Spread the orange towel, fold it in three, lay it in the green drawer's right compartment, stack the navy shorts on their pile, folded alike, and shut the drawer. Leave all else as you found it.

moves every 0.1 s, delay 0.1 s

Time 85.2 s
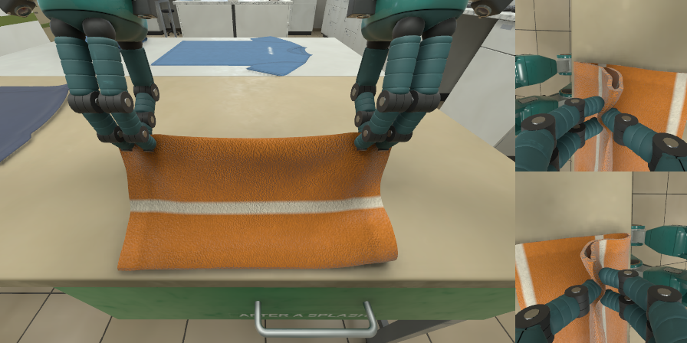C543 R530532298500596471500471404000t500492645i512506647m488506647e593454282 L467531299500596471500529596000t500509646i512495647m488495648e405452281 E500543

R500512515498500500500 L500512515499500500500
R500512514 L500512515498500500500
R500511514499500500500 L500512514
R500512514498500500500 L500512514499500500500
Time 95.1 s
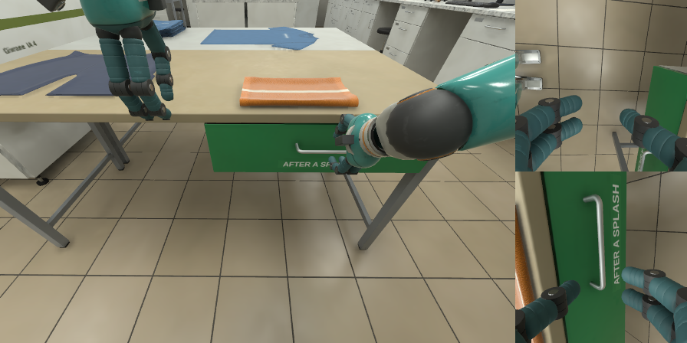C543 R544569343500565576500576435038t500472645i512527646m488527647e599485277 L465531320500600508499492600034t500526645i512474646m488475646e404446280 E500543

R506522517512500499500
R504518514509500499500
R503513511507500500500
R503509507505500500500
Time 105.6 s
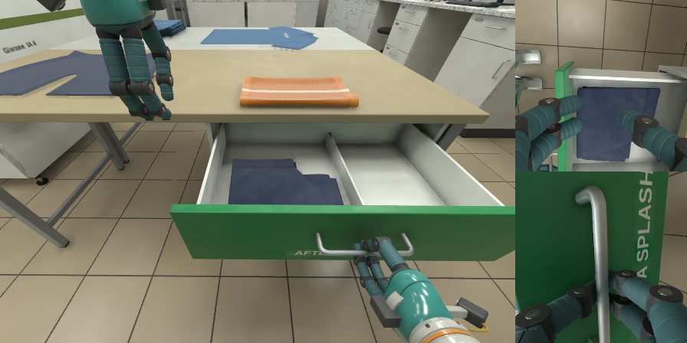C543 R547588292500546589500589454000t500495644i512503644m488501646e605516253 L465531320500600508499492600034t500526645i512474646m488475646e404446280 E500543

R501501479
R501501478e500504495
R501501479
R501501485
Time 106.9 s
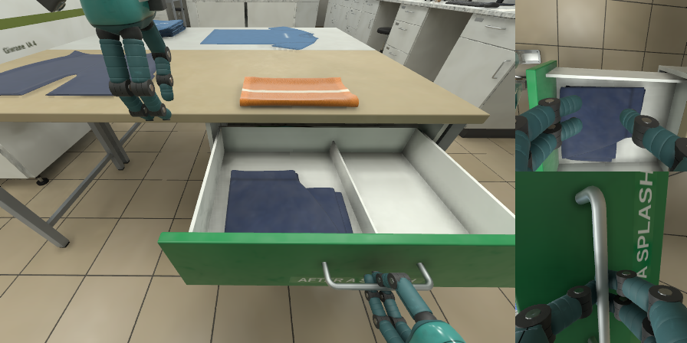C543 R547588278500546589500589454000t500495644i512503644m488501646e606520248 L465531320500600508499492600034t500526645i512474646m488475646e404446280 E500543

hold
hold
R501501489
R501501484
R501501480
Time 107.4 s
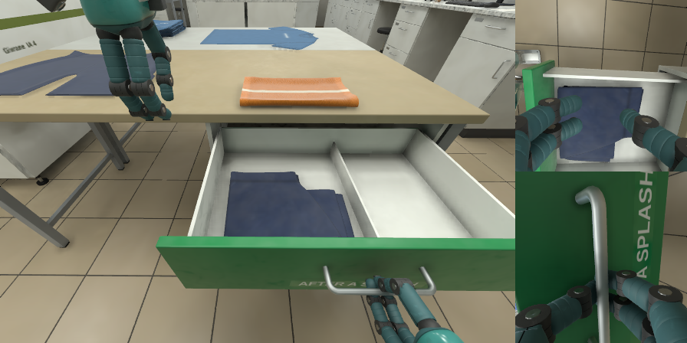C543 R547588277500546589500589454000t500495644i512503644m488501646e606520247 L465531320500600508499492600034t500526645i512474646m488475646e404446280 E500543

R501501481
R501501486
hold
Rt500519489i500488494
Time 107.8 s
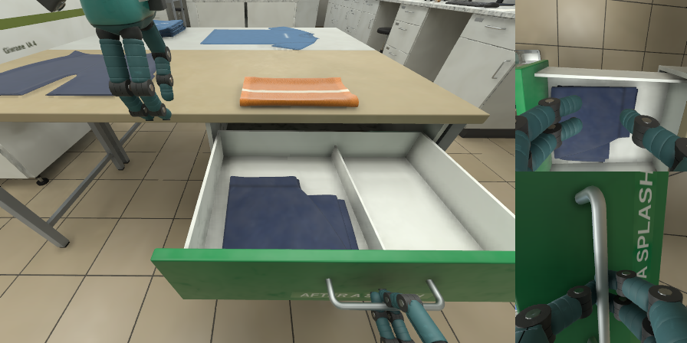C543 R547588272500546589500589454000t500495644i512503644m488501645e606522245 L465531320500600508499492600034t500526645i512474646m488475646e404447280 E500543

hold
R501501493
R501501490
R501501486
R501501484
R501501484
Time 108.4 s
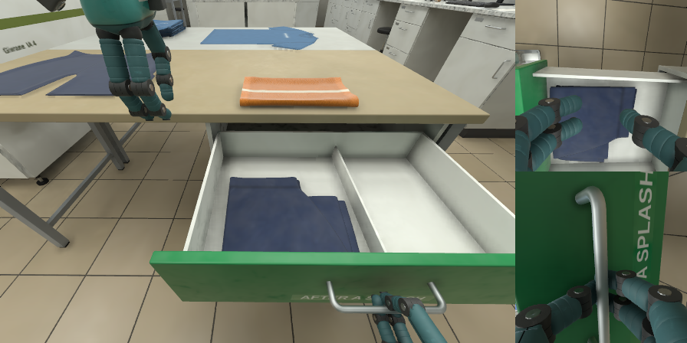C543 R547588271500546589500589454000t500495644i512502644m488501645e606522244 L465531320500600508499492600034t500526645i512474646m488475646e404446279 E500543

hold
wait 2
Rt500515492i500491496m500488494
Rt500505498i500497499m500496498
Rt500499500i500501500m500501500
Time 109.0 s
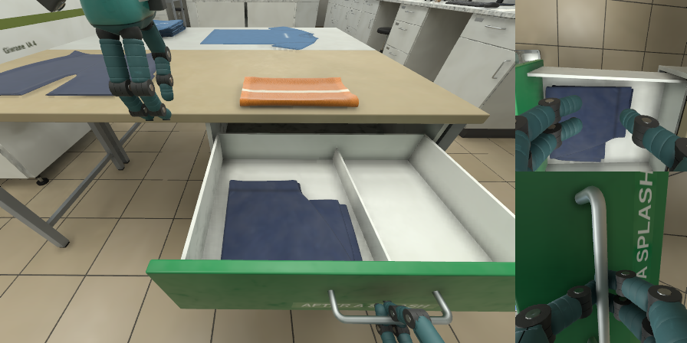C543 R547588268500546589500589454000t500495644i512503644m488501646e606523243 L465531320500600508499492600034t500526645i512474646m488475646e404446280 E500543

Rt500498500i500502500m500502500
Rt500498499i500503499m500503499
Rt500498499i500504500m500504500
Rt500488500i500515501m500515500
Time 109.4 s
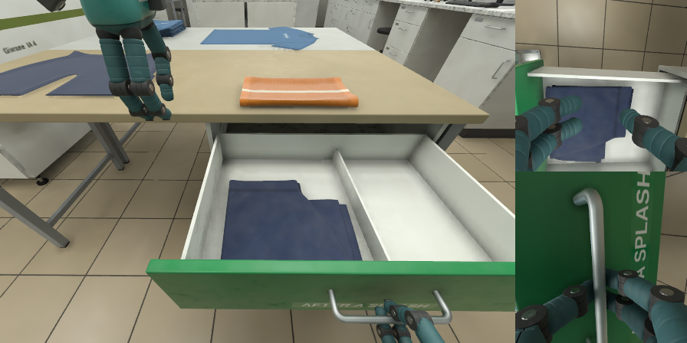C543 R547588268500547588500588453000t500490645i512505645m488503646e606523243 L465531320500600508499492600034t500526645i512474646m488475646e404446280 E500543

Rt500478500i500524501m500526500
Rt500477499i500519501m500521500
Rt500490500i500511501
Rt500499501m500504501
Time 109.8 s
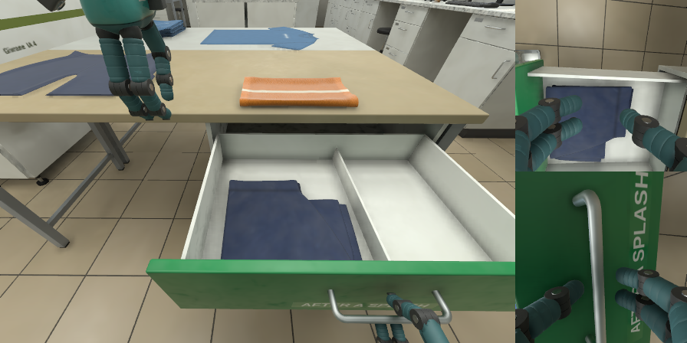C543 R547588267500547588500588453036t500471645i512524646m488524646e606523242 L465531320500600509499491600034t500526645i512474646m488475646e404446280 E500543

Rt500503501
hold
hold
hold
hold
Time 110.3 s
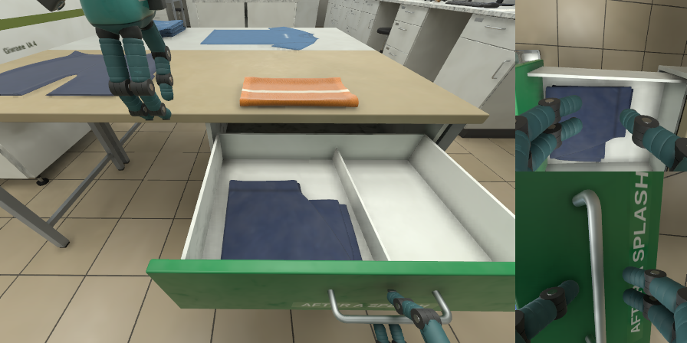C543 R547588267500547588500588453040t500471645i512528647m488528647e606523242 L465531320500600508499492600034t500526645i512474646m488475646e404446280 E500543

hold
R499500501
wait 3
R500500501
hold
hold
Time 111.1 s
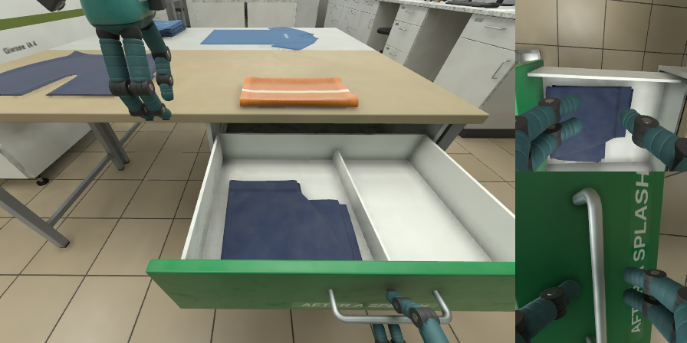C543 R547588268500547588500588453040t500471645i512528647m488528647e606523243 L465531320500600508499492600034t500526645i512474646m488475646e404446280 E500543

hold
hold
R500498496499500500500t500497500i500503500m500503500
R501496491497500500500
R502493485495500500500
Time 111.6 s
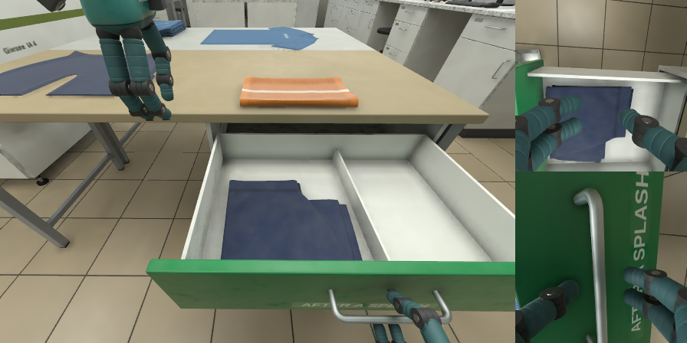C543 R547587266500549587500587451044t500469645i512530647m488530647e607523242 L465531320500600508499492600034t500526645i512474646m488475646e404446280 E500543

R502491482494500501500e513496488
R503489486491500503500e517491490
R504488492489500506500
R506488497488500509500
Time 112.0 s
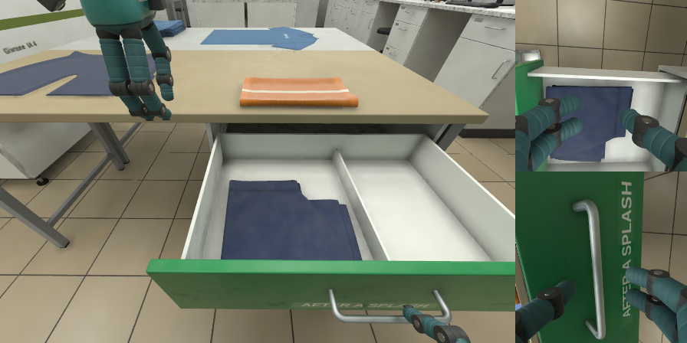C543 R548584260498558582497581442046t500468645i512531647m488531647e611521239 L465531320500600508499492600034t500526645i512474646m488475646e404446280 E500543

R507488499488500511500
R508489499488500511500
R508490500487501511500
R509490500487501512500
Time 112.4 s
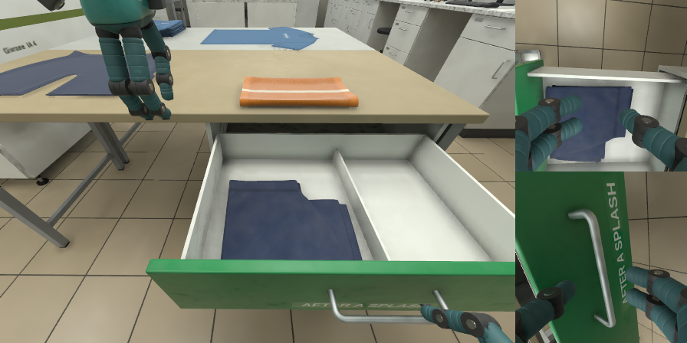C543 R551579259489571569485568428046t500468645i512531647m488531647e621508241 L465531321500600508499492600034t500526645i512474646m488475646e404446280 E500543

R509490501487501512500
R509490501487500512500
R508490501487500512500
R508489500487501511500
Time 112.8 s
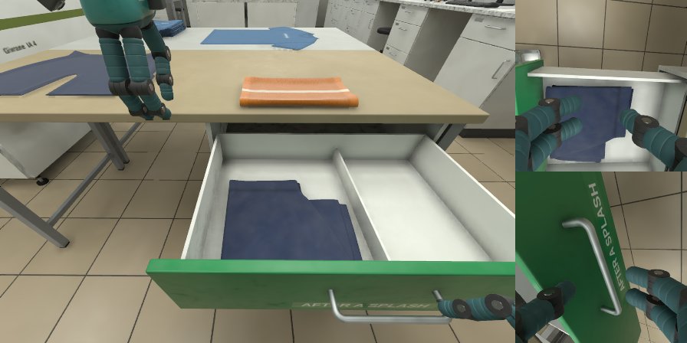C543 R555574259476580555474549417046t500468645i512531647m488531647e630490240 L465531320500600508499492600034t500526645i512474646m488475646e404446280 E500543

R508489501487502511500
R507488502487504510500e506463496
R506487503487507508500e500465507
R506485504487508506500e496464512
